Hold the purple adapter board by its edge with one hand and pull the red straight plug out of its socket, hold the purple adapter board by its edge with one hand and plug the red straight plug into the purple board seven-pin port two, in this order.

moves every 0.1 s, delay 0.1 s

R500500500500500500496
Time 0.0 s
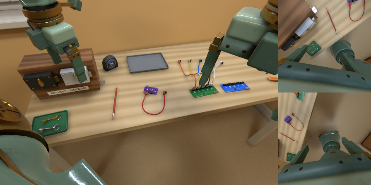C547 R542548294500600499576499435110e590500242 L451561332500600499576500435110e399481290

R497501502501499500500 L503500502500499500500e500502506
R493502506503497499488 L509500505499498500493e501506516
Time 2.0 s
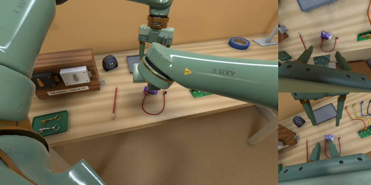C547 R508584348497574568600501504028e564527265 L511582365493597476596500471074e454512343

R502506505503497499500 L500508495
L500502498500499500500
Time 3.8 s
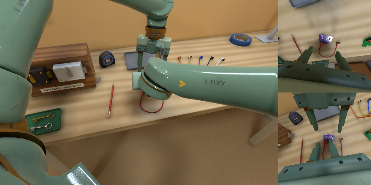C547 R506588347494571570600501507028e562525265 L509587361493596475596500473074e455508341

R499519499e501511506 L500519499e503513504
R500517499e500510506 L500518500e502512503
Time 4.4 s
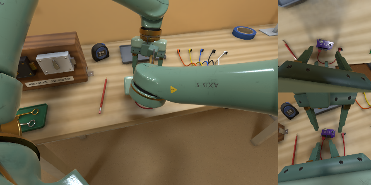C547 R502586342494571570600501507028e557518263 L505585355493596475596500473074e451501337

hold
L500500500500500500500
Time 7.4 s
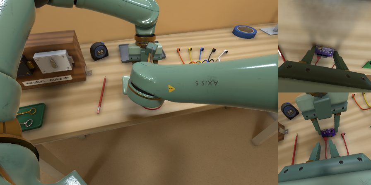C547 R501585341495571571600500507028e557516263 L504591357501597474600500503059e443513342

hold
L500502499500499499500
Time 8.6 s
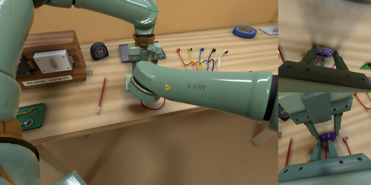C547 R502591349496571570600500506023e556528265 L504591357502597474600500507059e442513342

R500501500
hold
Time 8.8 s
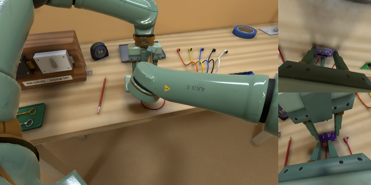C547 R502592349496571570600500506023e556530266 L504591357502597475600500507059e442513342

hold
R500499500500500500477
hold
R500500500
hold
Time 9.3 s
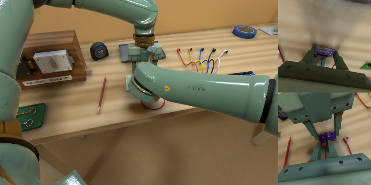C547 R502592349496571570600500506023e556530265 L504591357502597474600500507059e442513342

hold
hold
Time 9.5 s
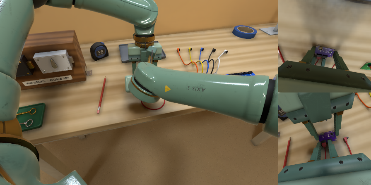C547 R502592349495571570600500507015e556530265 L504591357502597474600500507059e442513342

hold
hold
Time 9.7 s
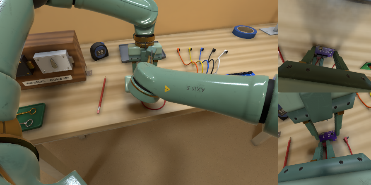C547 R502592349495571570600500507013e556530266 L504591357502597474600500507059e442513342

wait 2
R500499499 L499502500
R500499497 L499502501
R500499495 L499502502
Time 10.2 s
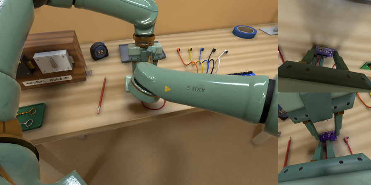C547 R502592349495571570600500507013e556530265 L504591357502597474600500507059e442513342

R501500492 L499502503
R500500489 L499502502
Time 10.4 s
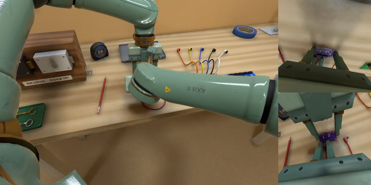C547 R502592349495571571600500507013e557530265 L504591357502596473600500508059e442513342

R500500488 L499502501
R500499493
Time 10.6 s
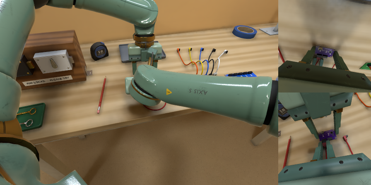C547 R502592347495571570600500507013e558529265 L504591357502596474600500508059e442513342

hold
hold
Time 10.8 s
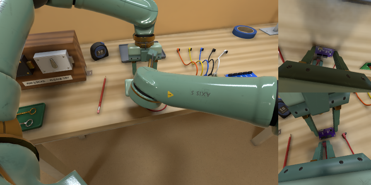C547 R502592345496571570600500506013e558529265 L504591357502597474600500507059e442513342

hold
hold
R501500495 L500502499
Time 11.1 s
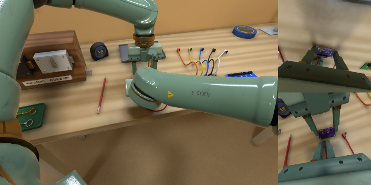C547 R502592345496571570600500506013e558528265 L504591357502597474600500507059e442513342

R504500491 L500502498
R508499493
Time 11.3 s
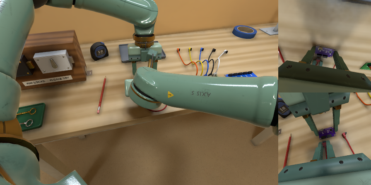C547 R502592344496571570600500506013e559528265 L504591357502597474600500507059e442513342

R510499497
R509500503
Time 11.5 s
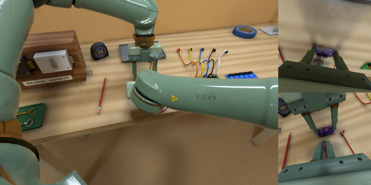C547 R504592343496571570600500506013e561527264 L504591357502597474600500507059e442513342

R508500508
R506500510
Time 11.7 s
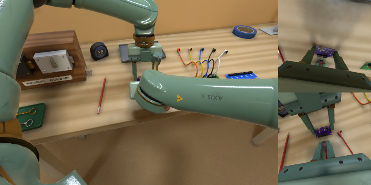C547 R506592343496571570600500506013e562527264 L504591357502597475600500507059e442513342

R503500510
R500499506
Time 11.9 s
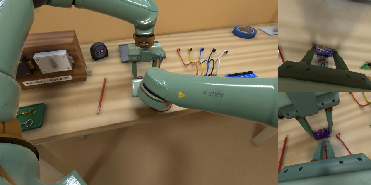C547 R507592345496571570600500506013e562528264 L504591357502597474600500507059e442513342

R499499502
hold
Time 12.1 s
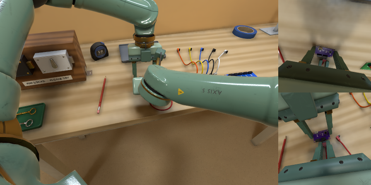C547 R507592347496571570600500506013e562529264 L504591357502597474600500507059e442513342

hold
R499500501
R499500502
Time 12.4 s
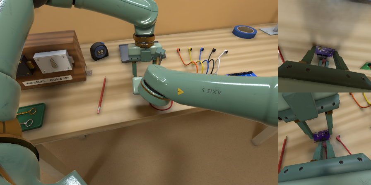C547 R507592347496571570600500506013e562529264 L504591357502597475600500507059e442513342

R499500503
R500500504 L500502498
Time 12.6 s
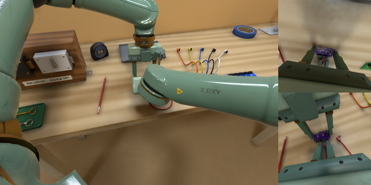C547 R507592347496571570600500506013e561529264 L504591357502597475600500507059e442513342

R500499505497500500500 L500501496
R500499506494500500500 L500501495498500499500
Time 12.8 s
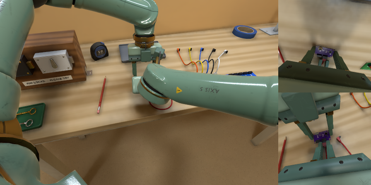C547 R507592348496571570600500506013e561529264 L504591357502597475600500507059e442513342

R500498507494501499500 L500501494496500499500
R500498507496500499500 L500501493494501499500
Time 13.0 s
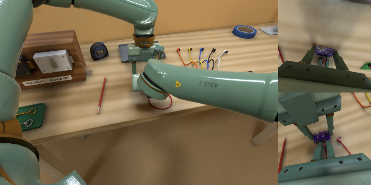C547 R507592348495575566600500507013e559529265 L504591357502597475600500508059e441513342

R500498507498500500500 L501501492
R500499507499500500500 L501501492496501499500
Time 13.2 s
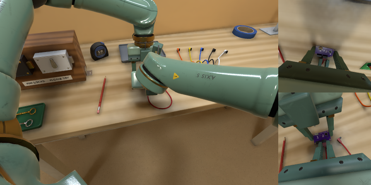C547 R507591349496578563600500506013e557528265 L504591357502596473600500508059e442513342

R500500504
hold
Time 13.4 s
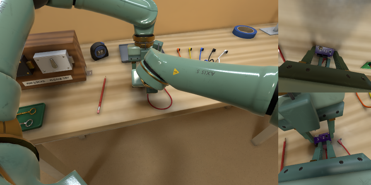C547 R507591350496579562600500506015e557528265 L504591356502596471600500507059e442514342

L501501495498500500500
hold
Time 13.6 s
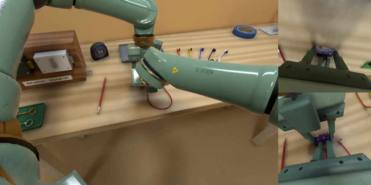C547 R507591350496579561600500507014e556528265 L504591356502596471600500507059e442514342

hold
R501500502505501500500 L500501496501500499500
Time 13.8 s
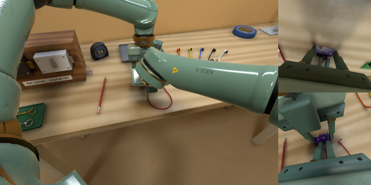C547 R507591350496579561600500506013e556528265 L504591356502596471600500507059e442513342

R501501501508500500500 L500501498503500499500
R501501500509500501500 L500501499503501500500
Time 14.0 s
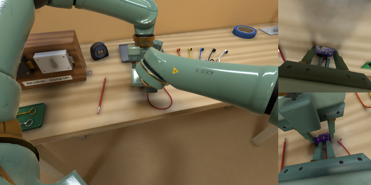C547 R507591350496578563600500506013e557528265 L504591356502596472600500508059e442513342

R501501499507500500500
R501500499504500500500 L500501499
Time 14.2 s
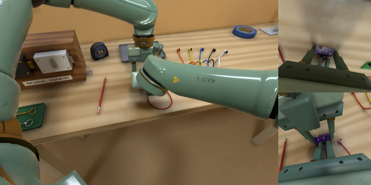C547 R507591350496573568600500506013e559529265 L504591356502597475600500508059e441513342

hold
hold
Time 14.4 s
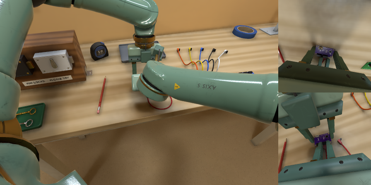C547 R507591350495571570600500506013e559529265 L504591356502597475600500507059e442513342

hold
hold
R500500500500500500510
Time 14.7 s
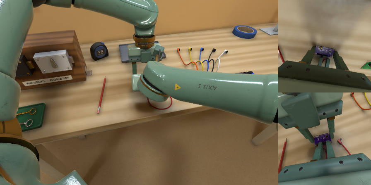C547 R507591350495571570600500507013e560529265 L504591356502597475600500507059e442513342

R500500500500500500506
hold
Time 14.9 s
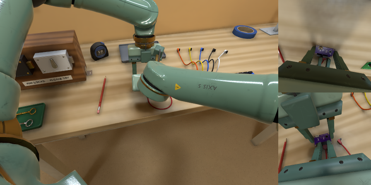C547 R507591350495571570600500506023e560529265 L504591356501597475600500507059e442513342

hold
R500500498
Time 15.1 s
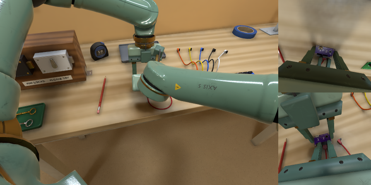C547 R507591350495571570600500507019e560529265 L504591356501597475600500507059e442513342

R500500496
R500501495
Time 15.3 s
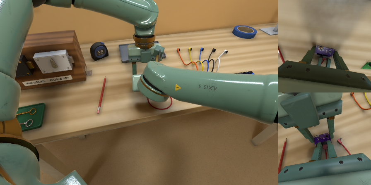C547 R507591349495571570600500507019e560529265 L504591356501597475600500507059e442513342

R500501496
R500501497
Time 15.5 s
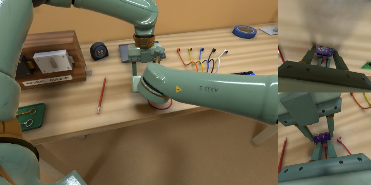C547 R507592348495571570600500506019e560529264 L504591356501597475600500507059e442513342

hold
hold
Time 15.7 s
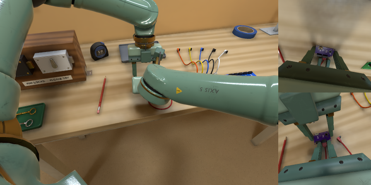C547 R507592348495571570600500507019e561529264 L504591356501597474600500507059e442513342

R500500500500500500481
hold
hold
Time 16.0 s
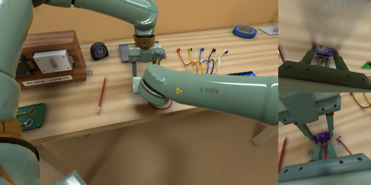C547 R507592348495571570600500506019e561529264 L504591356501597474600500507059e442513342

hold
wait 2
R500499501496501499500 L500502498499500499500
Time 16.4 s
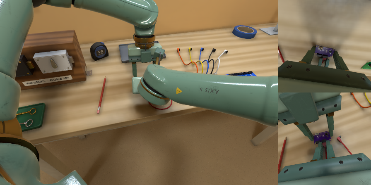C547 R507592348495571570600500507013e561529264 L504591356502597475600500507059e442513342

R500498503493501499500 L500502496498500499500
R499498504493500499500 L500502494496500499500
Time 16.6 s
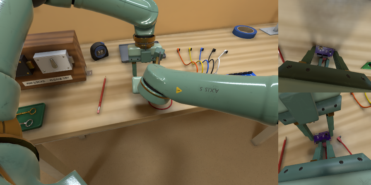C547 R507592348496573569600500506013e560528265 L504591356502597474600500507059e442513342

R499497505495500500500 L500502493495500500500
R499498506498500500500 L500502492495501499500
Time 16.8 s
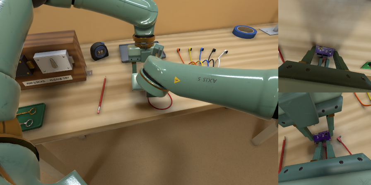C547 R507592348496577564600500506013e558528265 L504591356502596473600500508059e442513342

R500498506 L501502491
hold
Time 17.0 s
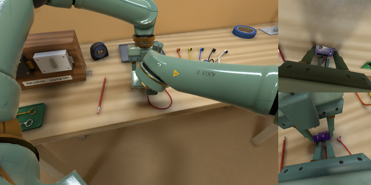C547 R507591348496579561600500506013e557527265 L504591355502596471600500507059e442513342

L501502493498500500500
hold
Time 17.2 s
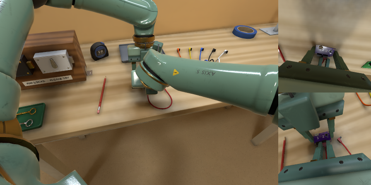C547 R507591348496579561600500506013e557527265 L504591355502596471600500507059e442513342

hold
R501500503505500500500 L501501496501500499500
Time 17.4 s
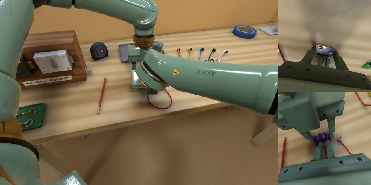C547 R507591348496579561600500506013e557527265 L504591355502596471600500507059e442513342

R500501502508500500500 L501501498503500499500
R500502501508500500500 L500500500502501500500
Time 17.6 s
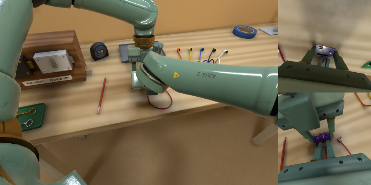C547 R507591348496577564600500506013e558527265 L504591355502596473600500508059e442513342

R500501500507500500500 L500500501
R500501499
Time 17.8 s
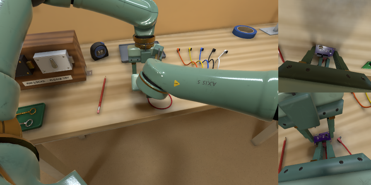C547 R507592348496573568600500506013e559528265 L504591355501597474600500507059e441512341

R500501499502500500500
hold
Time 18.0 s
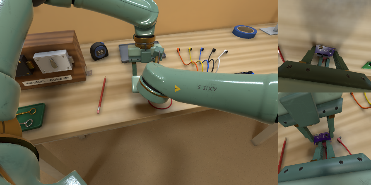C547 R507592348496571570600500506013e560528265 L504591355502597474600500507059e442512341

R500500499
R500500499500500500512 L500499500500500500511
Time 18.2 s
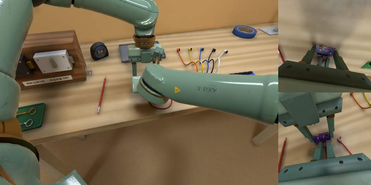C547 R507592349496571570600500506013e560528265 L504591355502597474600500507059e442512342

hold
L500499499
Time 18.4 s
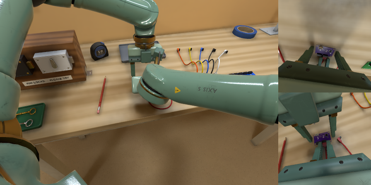C547 R507592348496571570600500506025e560528264 L504591355501597474600500507070e442512341

R499499500
hold
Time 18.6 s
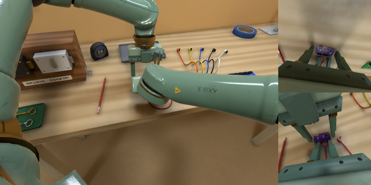C547 R507592348496571570600500506025e560528264 L504591355502597474600500507070e442512341

hold
R500498499 L500498499
R501493498 L500493499
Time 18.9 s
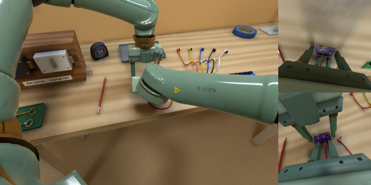C547 R507592348496571570600500506025e560528264 L504591355502597474600500507070e442512341

R503487495500500500520 L499487500500500500510
R506478488 L499477501
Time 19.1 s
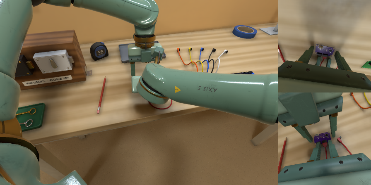C547 R507591348496571570600500506025e560527264 L504590355502597474600500507070e441512341

R509470481500500500540 L500468503500499500531e494491496
R514464474500500500540 L500461504e495493497
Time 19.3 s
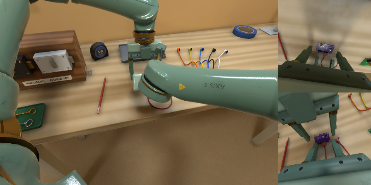C547 R508587346496571570600500506045e562524263 L504586355502597474600500507080e441510340

R516463470500500500535 L500459505500500500500e495494497
R517467469 L500463506e498493497
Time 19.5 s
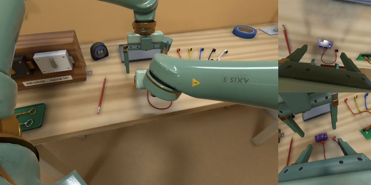C547 R511580341496571571600500506085e567518260 L504578356502597474600500508110e439508340

R516473470 L500469506
R512482477499500500500 L499479504
